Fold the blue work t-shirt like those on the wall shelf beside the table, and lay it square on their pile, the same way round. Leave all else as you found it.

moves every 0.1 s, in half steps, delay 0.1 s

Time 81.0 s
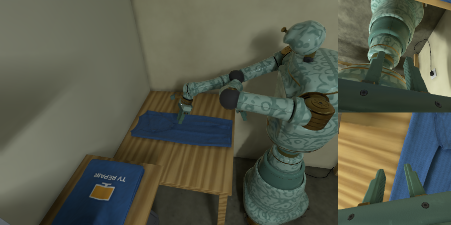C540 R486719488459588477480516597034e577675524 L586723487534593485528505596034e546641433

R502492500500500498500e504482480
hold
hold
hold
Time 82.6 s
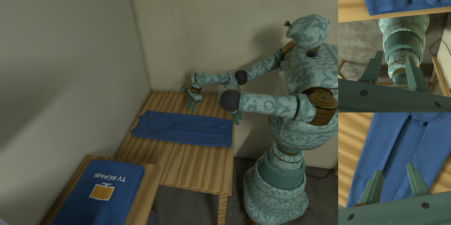C540 R508720513473595484463505593042e590687541 L575725480522596484559500580040e545640426

R553514537510486490503 L476514486506526506500
R554516527510486490500 L478514486506526506500
R552516519512484490500 L478516488506526506504
R550516511510482490500 L480516490506526508500
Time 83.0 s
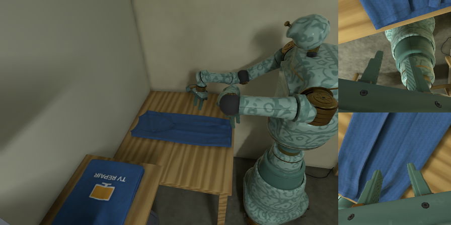C540 R518723521480597489455501589045e596691547 L570728477515598485574499567040e544642422

R548518505510480490500 L482516492508528508500
R548520501510478492500 L484518494508528506500
R546520499510476492503 L484518494508528504500
R548522499510476490500 L484518494508528502500
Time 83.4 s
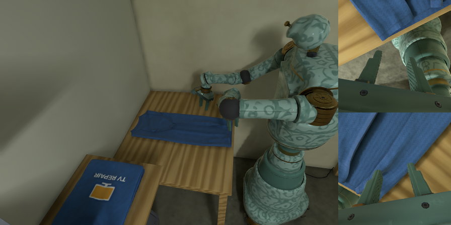C540 R528727522487599494442497582045e600694551 L565732475507599488586500551044e543645419

R546522499510476492500 L486518496508528500503
R548524497508476492500 L486520496508526500500
R546524497508478492500 L486520498508526502500
R546526495510478492500 L488522498508526502500
